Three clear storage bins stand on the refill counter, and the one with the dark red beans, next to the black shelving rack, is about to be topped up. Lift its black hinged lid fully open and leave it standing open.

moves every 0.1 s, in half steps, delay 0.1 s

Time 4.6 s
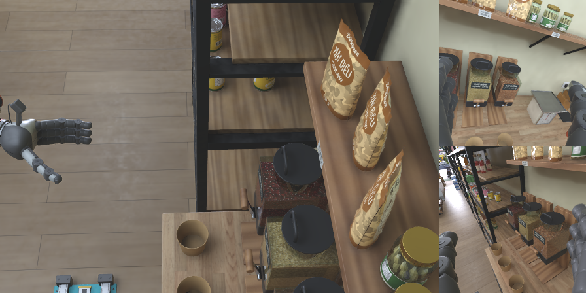C555 R479746275541512591591505459126t500425645i523574647m500574647r477574647e479801172 L433747416596510474476478405126t500576645i523426647m500426647r477426647e336814428

hold
B500505500
B501517500
B502533500
B502545500
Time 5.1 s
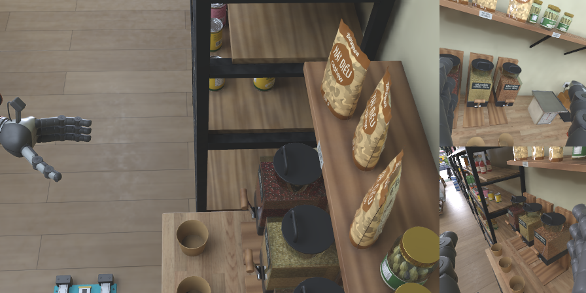C555 R479746277541511591591506459126t500425645i523574647m500574647r477574647e479801175 L433746418596510474476478405126t500576645i523426647m500426647r477426647e336814431

B503551499
B503551499
B502544500
B502531500
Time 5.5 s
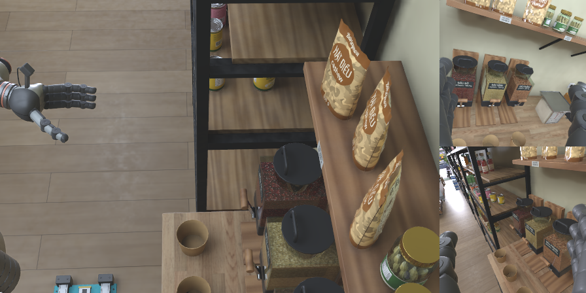C555 R478745307541512591591505458126t500425645i523574647m500574647r477574647e477801202 L431748448596510474476477406126t500576645i523426647m500426647r477426647e335814457

B501514500
hold
hold
hold
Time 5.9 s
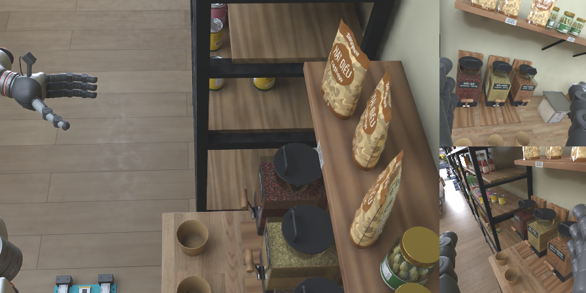C555 R478746307541511591591505458126t500425645i523574647m500574647r477574647e477801205 L431746448596510473476478405126t500576645i523426647m500426647r477426647e335814461

hold
hold
hold
hold
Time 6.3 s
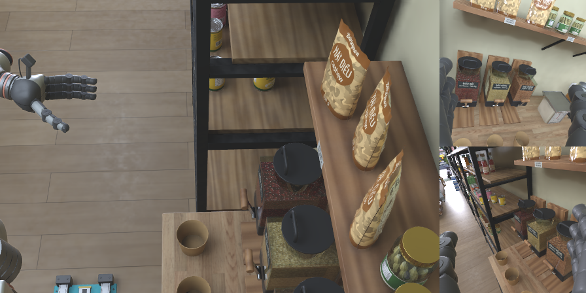C555 R478745308541512591591505459126t500425645i523574647m500574647r477574647e477801205 L431747449596510474476478405126t500576645i523426647m500426647r477426647e335814460

hold
hold
L511520501500496503500
L526544510499492506500
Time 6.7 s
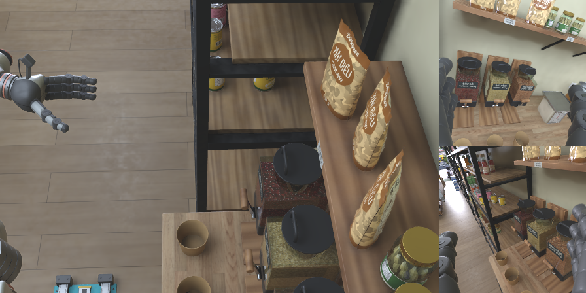C555 R478746307541511591591505458126t500425645i523574647m500574647r477574647e477801205 L432748448596511475478478405126t500576645i523426647m500426647r477426647e334814460

L542564515501488507500
L557580514502486509500
L564582513502484512500
L568580515502484512500
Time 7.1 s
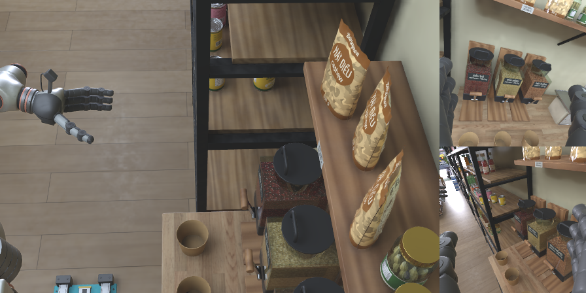C555 R478745307541512591591505458126t500425645i523574647m500574647r477574647e477801205 L444765452597517485489477403126t500576645i523426647m500426647r477426647e331815458

L572578517502484512500
L573578518502484512500
L576576521502482512500
L579572522502482512500e533462522
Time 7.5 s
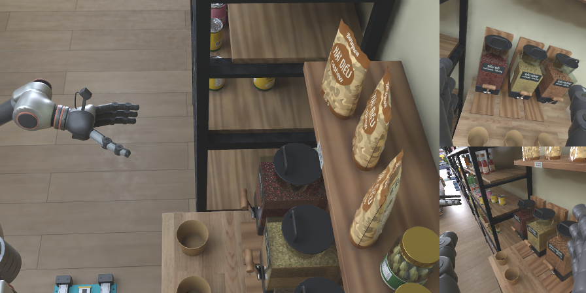C555 R478745307541512591591505458126t500425645i523574647m500574647r477574647e477801205 L459780456597525495501477403126t500576645i523426647m500426647r477426647e331812459

L580570520502484512500e548466528
L582566519502484512500e561464531
L585564519502482512500e573470534
L586562521502482512500e584484535
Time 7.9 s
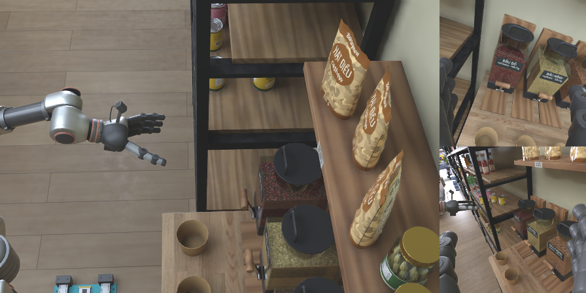C555 R478745307541512591591505458126t500425645i523574647m500574647r477574647e477801205 L476796460594533507514479403126t500576645i523426647m500426647r477426647e341804464

L589560521502482512500
L591558522502482512500
L593556520502482512500
L595552519502482512500
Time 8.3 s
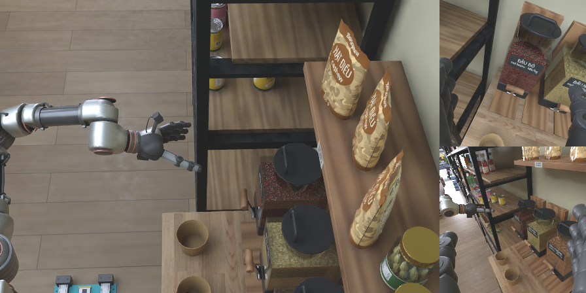C555 R478745307541512591591505458126t500425645i523574647m500574647r477574647e477801205 L499811466589542520530482406126t500576645i523426647m500426647r477426647e367802473

L596548518502482512500
L596546515502482512500
L592540513500484510500
L584532509501486507500
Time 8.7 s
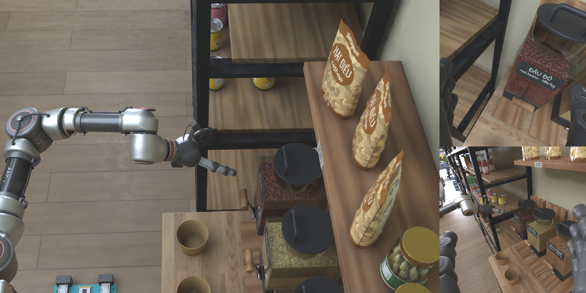C555 R478746307541512591591505458126t500425645i523574647m500574647r477574647e477801205 L517821469583548529541485410126t500576645i523426647m500426647r477426647e386804474

L566520506502488506500e580504488
L547512504501490504500e558500489
L523504500e531500493
hold
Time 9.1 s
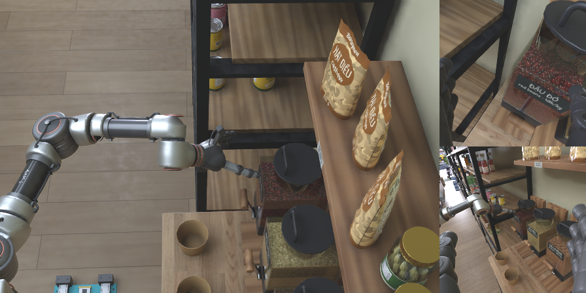C555 R478746307541512591591505458126t500425645i523574647m500574647r477574647e477801205 L530825470578551536548488413126t500576645i523426647m500426647r477426647e405806471

L498498501
hold
hold
hold
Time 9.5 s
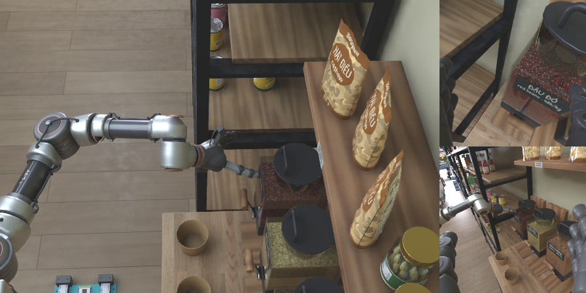C555 R478745307541512591591505458126t500425645i523574647m500574647r477574647e477801205 L530825471578551536548488413126t500576645i523426647m500426647r477426647e405806471

L516502513501500502500
L530504525
L536504523502500499500
L534500517
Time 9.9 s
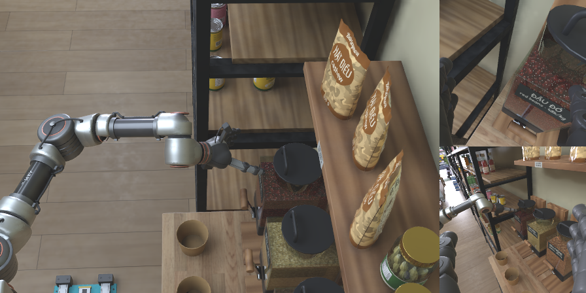C555 R478745307541512591591505458126t500425645i523574647m500574647r477574647e477801205 L534825474578551536548488413126t500576645i523426647m500426647r477426647e408807471

L524496511
L517490505
L508482501
L503476500
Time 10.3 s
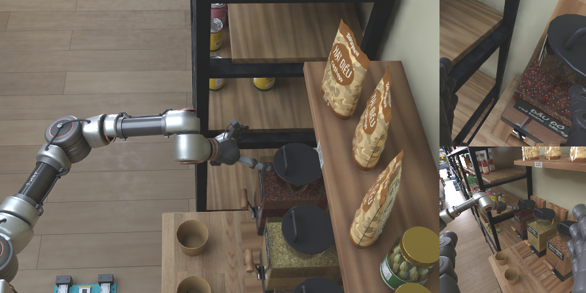C555 R478745307541512591591505458126t500425645i523574647m500574647r477574647e477801205 L539823476578551536548489413126t500576645i523426647m500426647r477426647e413807469

L507472502
L511468501
L518462501
L521454501
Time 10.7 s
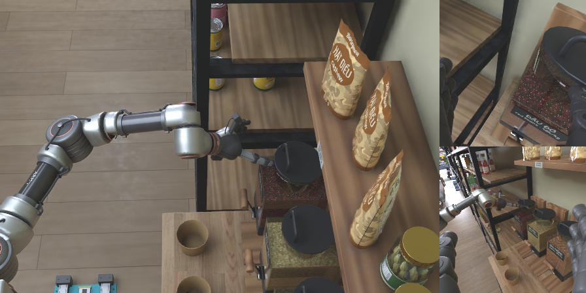C555 R478745307541512591591505458126t500425645i523574647m500574647r477574647e477801205 L541816476578551536548489413126t500576645i523426647m500426647r477426647e415805468

L524446501
L526444500498498501500
L528442500498498504500
L534442501498500504500
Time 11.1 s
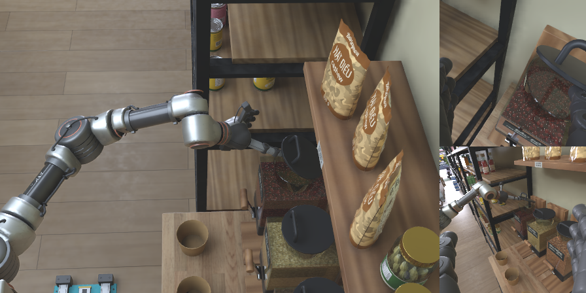C555 R478745307541512591591505458126t500425645i523574647m500574647r477574647e477801205 L546806477577552536548488413126t500576645i523426647m500426647r477426647e421802466

L542448502
L545454502
L548460503
L550466501503498495500
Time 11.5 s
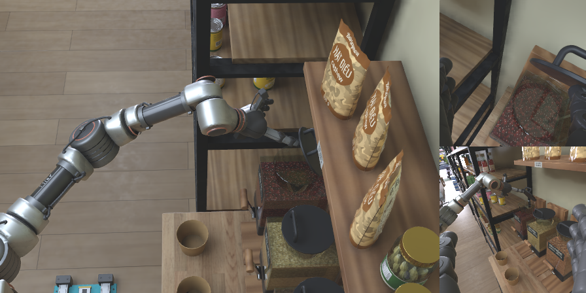C555 R478746307541512591591505458126t500425645i523574647m500574647r477574647e477801205 L557794477577554535548488413126t500576645i523426647m500426647r477426647e436795457

L550476501
L545482502503500495500
L540488502503500495500
L535492503501500494500
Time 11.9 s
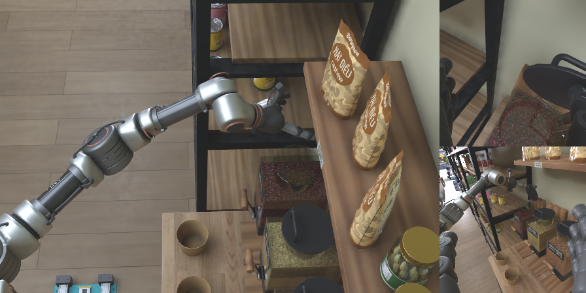C555 R478746307541512591591505458126t500425645i523574647m500574647r477574647e477801205 L566789477578551536548489413126t500576645i523426647m500426647r477426647e443792451

L527496502502500496500
L518498501
L508498501
hold
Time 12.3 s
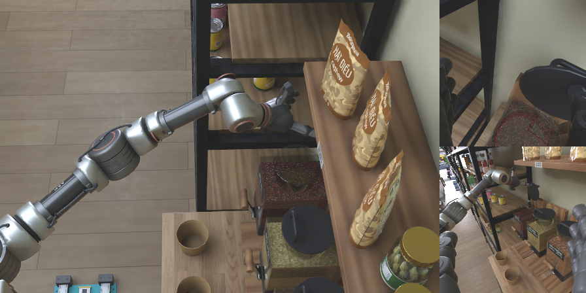C555 R477745307541512591591505458126t500425645i523574647m500574647r477574647e477801205 L571788478579549536547489413126t500576645i523426647m500426647r477426647e448790446

hold
hold
L494502499
L479502499
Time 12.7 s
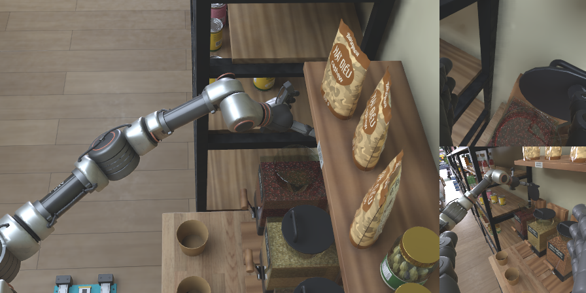C555 R478745307541512591591505458126t500425645i523574647m500574647r477574647e477801205 L570788478580548536547489412126t500576645i523426647m500426647r477426647e447791447

L458504498498498504500
L435506498495498507500
L419508498495500509500
L409512498495500509500
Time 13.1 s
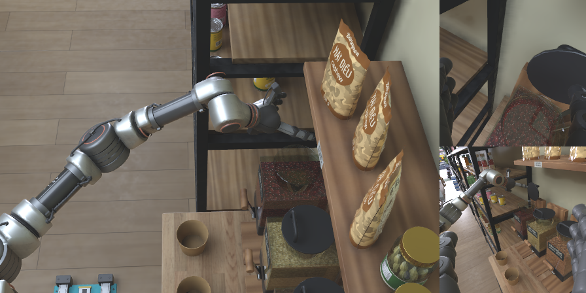C555 R478746307541512591591505459126t500425645i523574647m500574647r477574647e477801205 L560789477577552537549489413126t500576645i523426647m500426647r477426647e440793453

L409516496495500509500
L417516495495500509500
L436512497
L456508496e457500519
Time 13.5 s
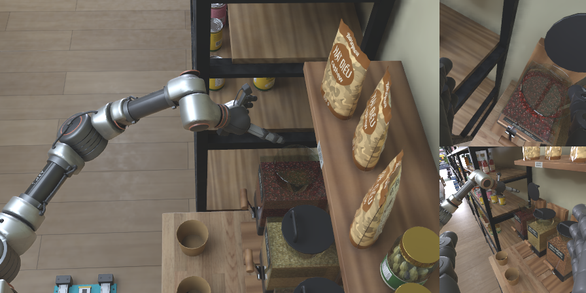C555 R478745307541512591591505459126t500425645i523574647m500574647r477574647e477801205 L539793476574557535549489414126t500576645i523426647m500426647r477426647e422796465

L476504499
hold
hold
hold
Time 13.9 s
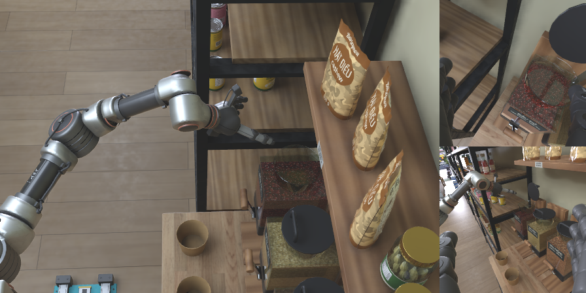C555 R478745307541512591591505458126t500425645i523574647m500574647r477574647e477801205 L536793476574557535549489414126t500576645i523426647m500426647r477426647e419796466

hold
hold
hold
hold
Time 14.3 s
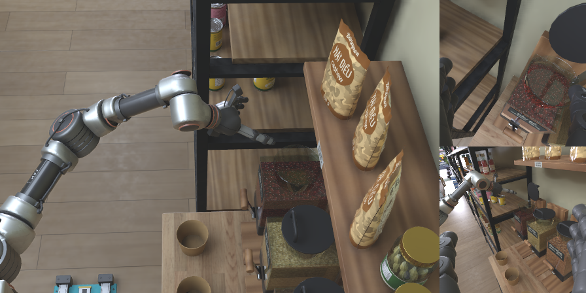C555 R478745307541512591591505458126t500425645i523574647m500574647r477574647e477801205 L536793476574558535549489414126t500576645i523426647m500426647r477426647e419796466

hold
hold
hold
hold
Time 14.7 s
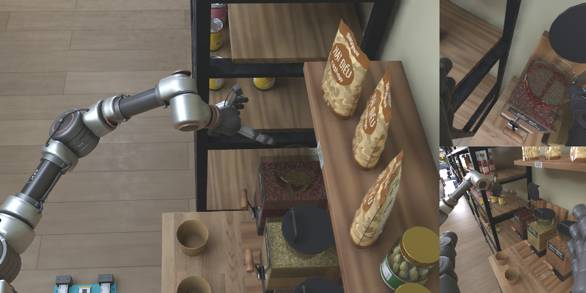C555 R478746307541512591591505458126t500425645i523574647m500574647r477574647e477801205 L536793476574558535549489414126t500576645i523426647m500426647r477426647e419796466

hold
hold
hold
hold
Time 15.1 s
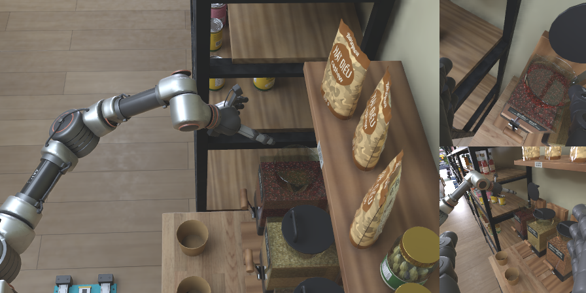C555 R478745307541512591591505458126t500425645i523574647m500574647r477574647e477801205 L536793476574558535549489414126t500576645i523426647m500426647r477426647e419796466

done
